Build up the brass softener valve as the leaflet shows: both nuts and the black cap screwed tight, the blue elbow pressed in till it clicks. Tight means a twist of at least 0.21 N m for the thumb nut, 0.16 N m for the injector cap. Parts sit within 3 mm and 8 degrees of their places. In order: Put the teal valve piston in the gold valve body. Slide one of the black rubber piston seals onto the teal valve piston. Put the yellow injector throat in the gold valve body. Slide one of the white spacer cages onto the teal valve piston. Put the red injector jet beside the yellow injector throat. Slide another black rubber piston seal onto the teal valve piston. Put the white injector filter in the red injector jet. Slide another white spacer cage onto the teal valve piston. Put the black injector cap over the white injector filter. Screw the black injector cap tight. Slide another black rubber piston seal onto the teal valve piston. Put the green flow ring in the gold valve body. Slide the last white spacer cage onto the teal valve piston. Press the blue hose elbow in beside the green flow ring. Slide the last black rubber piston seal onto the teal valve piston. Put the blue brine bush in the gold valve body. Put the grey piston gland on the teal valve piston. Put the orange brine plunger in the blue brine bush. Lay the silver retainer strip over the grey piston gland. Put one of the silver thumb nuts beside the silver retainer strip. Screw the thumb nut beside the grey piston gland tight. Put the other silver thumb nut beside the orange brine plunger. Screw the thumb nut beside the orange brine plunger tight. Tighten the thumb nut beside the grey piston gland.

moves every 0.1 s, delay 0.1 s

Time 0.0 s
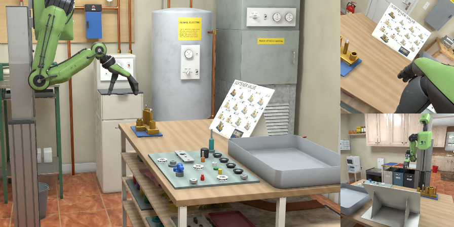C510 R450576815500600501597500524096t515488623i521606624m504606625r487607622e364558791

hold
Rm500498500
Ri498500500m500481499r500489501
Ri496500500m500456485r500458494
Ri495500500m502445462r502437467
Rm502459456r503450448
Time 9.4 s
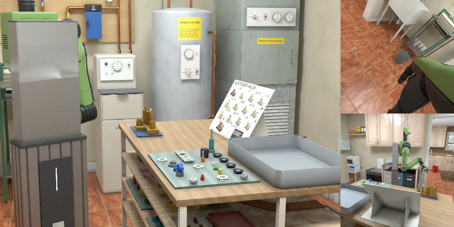C510 R364607846521598496449514585048t515503626i516589625m506544575r490540566e414591784

R527493546499509485500t500503498i500487500
R528492545499508485500t500508499i500488500
R529491544498508485500t500510500i500488500
R530490544498508486500t500511500i500489500
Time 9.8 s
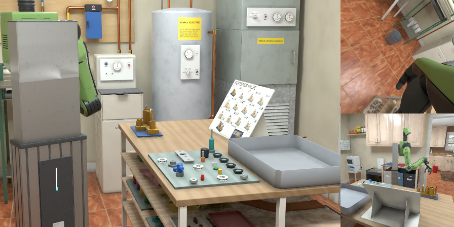C510 R376604865541591490464526590033t515510624i516573625m506544575r490540566e415586806

R531488543498508487500t500511500i500496500
R531487542498508488500t500510500i500496500
R532486541498508489500t500510500i499497500
R533485540498507490500t500502499i500496499
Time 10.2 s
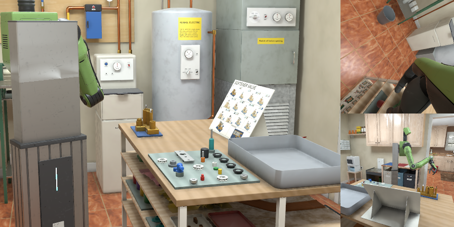C510 R389598882554582480481535592017t515523625i516566625m506544575r490540566e415577822

R534484538498507491500t501516496i502481495m500500498r500500498
R536482535497507492500t500504500i500499500m500500499r500499500
R537481532497507492500r500500501
R539479530496507493500t500499501i500504501m500500501r500500501
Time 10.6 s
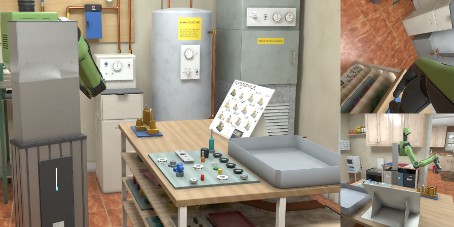C510 R403591896561574471494540591004t516531623i516558624m506544573r490540566e416570832

R540477527495507494500t499499501i499504501
R542476523495507495500
R543475519495507496500
R544473515495508497500
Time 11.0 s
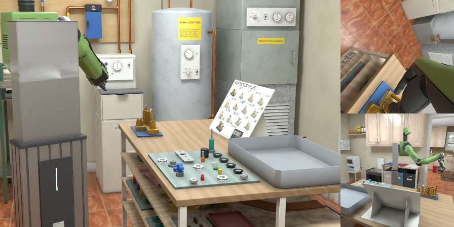C510 R423580907562566457509548587010t515529625i515563625m506544574r490540566e419555844

R544472511495508498500
R545472507494507499500
R545471503494507500500
R545471500495507501500
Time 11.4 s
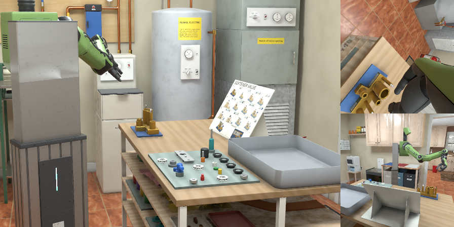C510 R442568910557561445519556581010t515529625i515564625m506544574r490540566e424543850

R545471496495507502500
R545472492495507503500
R545472489496507504500
R544473486496506505500
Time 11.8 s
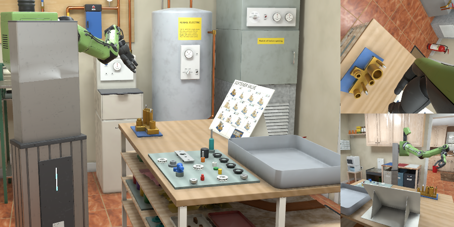C510 R461556907547559435525562574010t515529625i515564625m506544574r490540566e431530852

R544474482497506505500
R543475479497505505500
R542476477498505506500
R542477474498505506500
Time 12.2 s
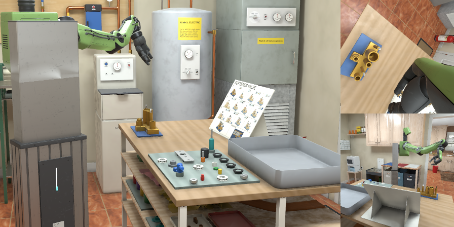C510 R479545898536560428525568569010t515529625i515564625m506544574r490540566e439519850

R541479472499505506500
R540480470500504506500
R539482468500504506500
R539483465501504506500
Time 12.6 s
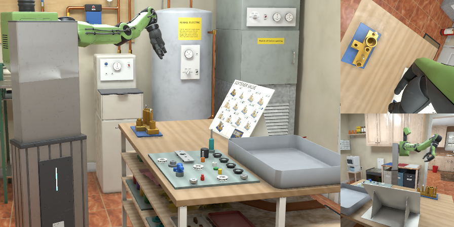C510 R496537885526562426523570567010t515529625i515564625m506544574r490540566e448510845

R538485464502503506500
R536487462502503506500
R534488461502503505500
R533489459502503505500
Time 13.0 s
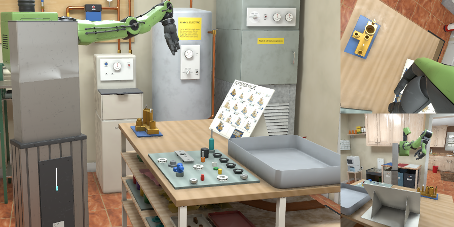C510 R512531869516566427520570568010t515529625i515564625m506544574r490540566e458503836

R532491457503502505500
R531493456503502504500
R530494455504502504500
R528495454504502504500
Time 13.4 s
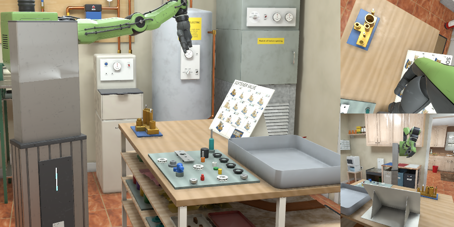C510 R523528853510570429518569570010t515529625i515564625m506544574r490540566e464500828

R526496453504502503500
R525497452504502503500
R523499452504502502500
R521500451503502502500
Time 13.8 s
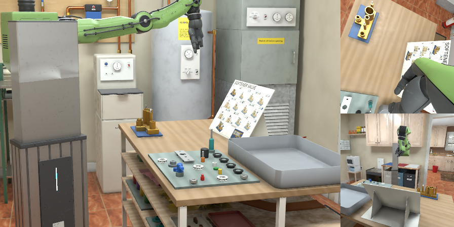C510 R535527830503575434516564575010t515529625i515564625m506544574r490540566e473498813

R520501450503502502500
R518503450504501501500
R517504449504501501500
R515504448504501500500
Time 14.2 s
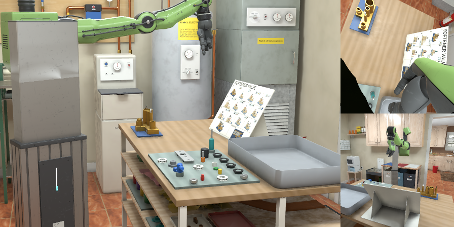C510 R543529809500579439517561578010t515529625i515564625m506544574r490540566e478498799

R513505448503502500500
R511507448503502500500
R510508449503501499500
R508508448503501498500
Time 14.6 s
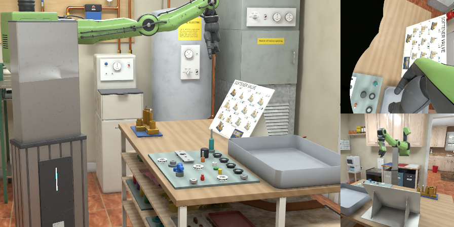C510 R548531789499582442518557580010t515529625i515564625m506544574r490540566e480500789

R506509448503501498500
R505510447502501498500
R503511448502501498500
R502512448502502497500
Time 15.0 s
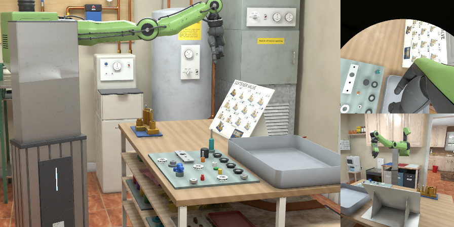C510 R550536767500584446521553582010t515529625i515564625m506544574r490540566e481504776

R500513450501502497500
R499512453501501497500
R498510461500501497500
R498508471500501498500
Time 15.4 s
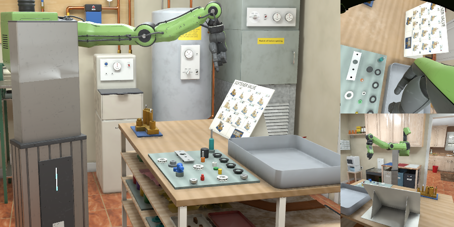C510 R550542744503585448526550583010t515529625i515564625m506544574r490540566e480510762

R499504485
hold
hold
hold
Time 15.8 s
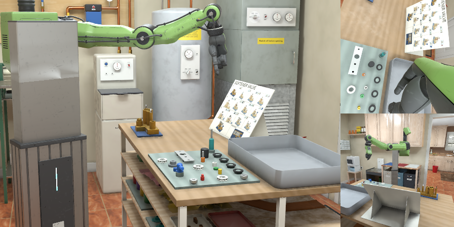C510 R550543741503585448526550583010t515529625i515564625m506544574r490540566e480511760

hold
R499504499e500505500
R499513499e500514500
R500521500e500521500
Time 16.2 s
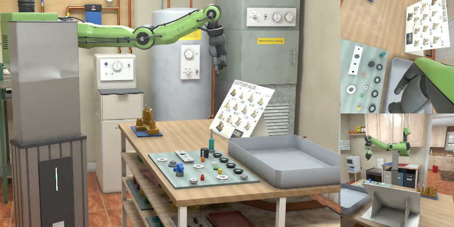C510 R550545740503585448526550583010t515529625i515564625m506544574r490540566e480514760

R500525501e500523500
R500526501e500524500
R499524500e500523500
R499519500e500522500
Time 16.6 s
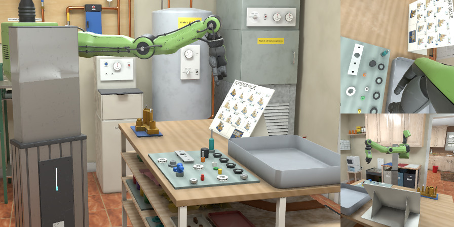C510 R550556741503585448526550583010t515529625i515564625m506544574r490540566e480524760

R499511500e500516500
hold
hold
hold
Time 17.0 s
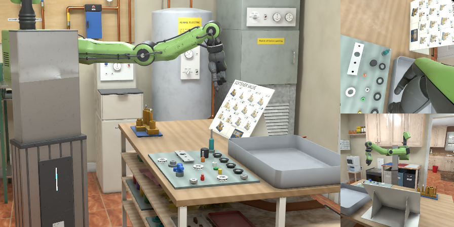C510 R550559741503585448526550583010t515529625i515564625m506544574r490540566e480528760

R500500499
hold
R501505504502501500500
R501513511505502499500
R502522519508504499500
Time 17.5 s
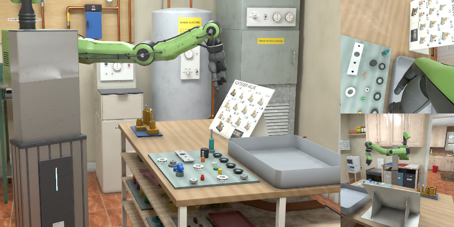C510 R550560741503586448527549583010t515529625i515564625m506544574r490540566e480528760

R503529526510505499500
R503534531513506498500
R502535533514507498500
R501535533514508498500
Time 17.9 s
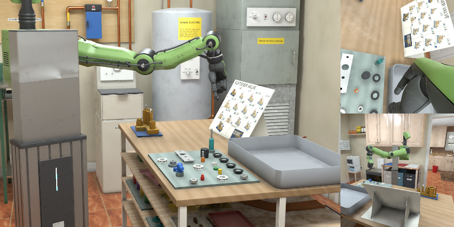C510 R551574754502593464535533587010t515529625i515564625m506544574r490540566e479542767

R500535533515508498500
R499535533515507497500
R498535534515507498500
R498534534514508498500
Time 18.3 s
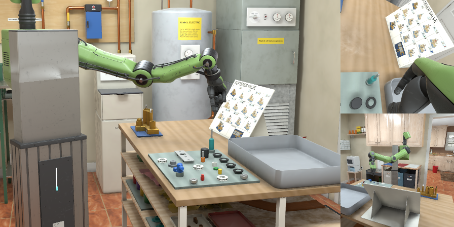C510 R551589769502599484546513588010t515529625i515564625m506544574r490540566e476555777

R497533533514508498500
R496528529512507498500
R496522523509506499500
R498514515506504499500
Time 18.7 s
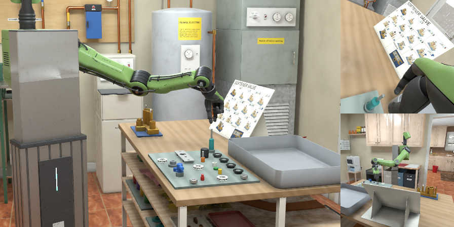C510 R550601782504600501555497584010t515529625i515564625m506544574r490540566e472562784

hold
R499501501
hold
hold
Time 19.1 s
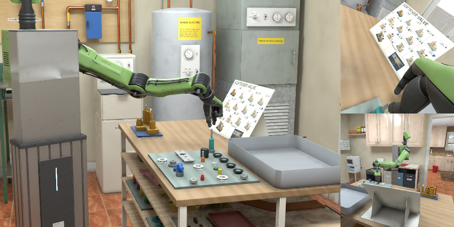C510 R550605786505600507558492581010t515529625i515564625m506544574r490540566e471564788

hold
R500508499500501500500
R500515499500502500500
R500515499500502500500
R501511499500502500500
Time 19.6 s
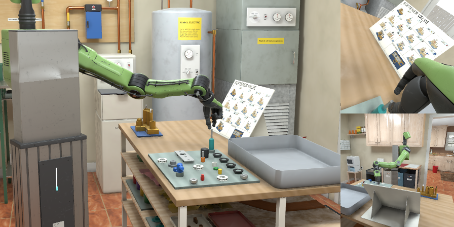C510 R550609786505600506559492580010t515529625i515564625m506544574r490540566e470566788

R500508499500502500500
R500506499
hold
R500501500
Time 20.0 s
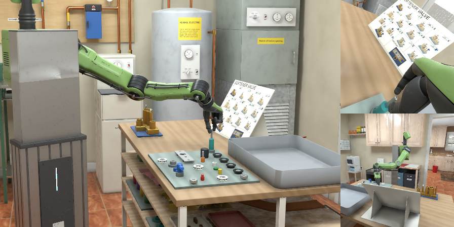C510 R550612785505600506561492579010t515529625i515564625m506544574r490540566e469567787

hold
hold
Rt500506500i500496500
Rt501507500i501495500
Rt501507500i501494500
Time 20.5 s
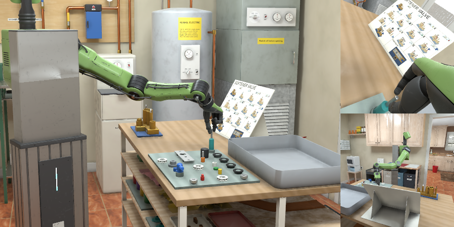C510 R550612785505600506561492579004t515533625i515561626m506544574r490540566e469567787

Rt500506500i501494500
Rt500506500i501495500
Rt500502500i500497500
Rt501505498i501495498m500500499r500500499
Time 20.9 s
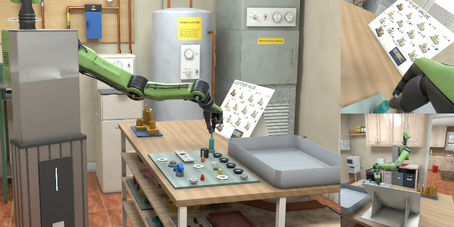C510 R550612785505600506561492579000t515537625i516557626m506544574r490540566e469567787

Rt501506497i501493497m500500497r500500497
Rt500509497i501491497
Ri501492498m500500497r500500497
Rt501509498m500500497r500500497
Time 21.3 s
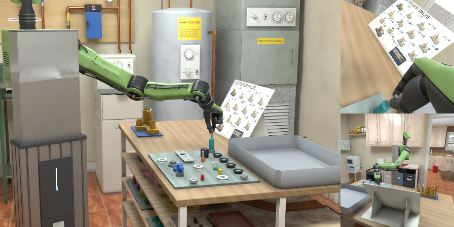C510 R550612785505600506561492579000t515538625i516556626m506544571r490540563e469567787

Rm500500497
Rm500500497r500501498
R500499500
R500494500
R500488500500499500500m500500499r500501498
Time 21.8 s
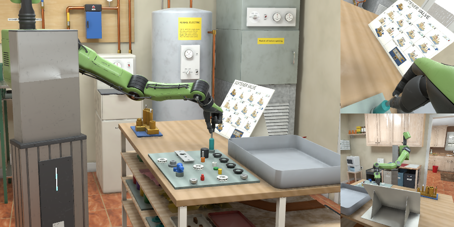C510 R550612785505600506561492579000t515538625i516556626m506544567r490541560e469567787

R499484500500498500500
R500482501500498500500
R503480507500498502500
R507477516501499504500
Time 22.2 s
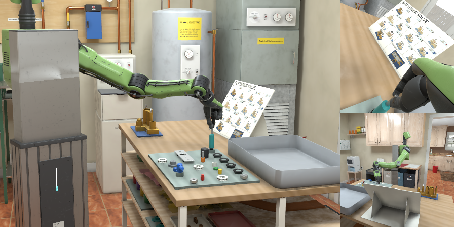C510 R550605786504600506559492580000t515538625i516556626m506544567r490542558e471563787

R510474526501500506500
R511471534500500507500
R510469539499501507500
R507469542499502507500
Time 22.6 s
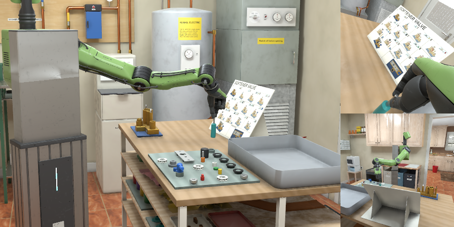C510 R554594798495600507559498581000t515538625i516556626m506544567r490542558e476552788

R503470543498502507500
R500471543498502506500
R498472544497503505500
R495473545496503505500
